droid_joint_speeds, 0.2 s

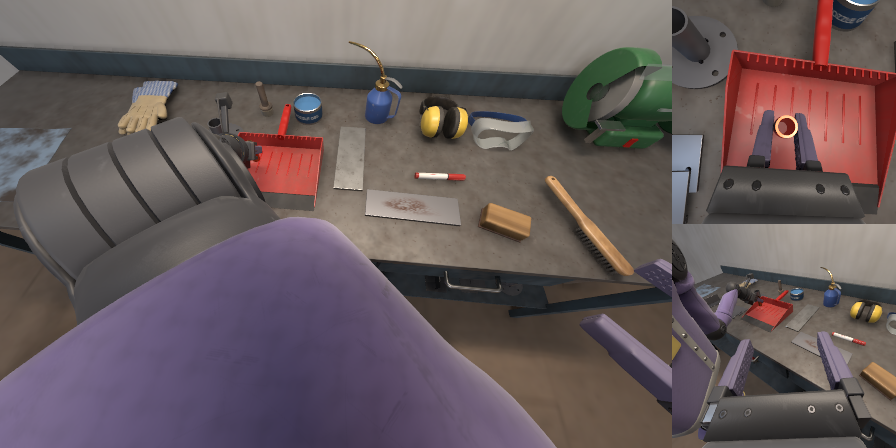R joints 9 30 14 135 -69 80 -36, 258 -81 326, 13 98 -12, 99 -13 2, 68. L joints -2 7 75 105 27 -68 152, 174 516 81, 51 52 -69, 71 -70 0, 20. Torso joints 485. Camera 65 49 508, 29 35 -89, 77 -64 0

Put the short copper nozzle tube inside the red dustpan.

[0.01, 0.00, 0.00, -0.01, 0.00, 0.00, 0.00, 0.00, 0.02, 0.01, -0.01, -0.05, -0.01, 0.03, -0.01, 1.00, 0.000]
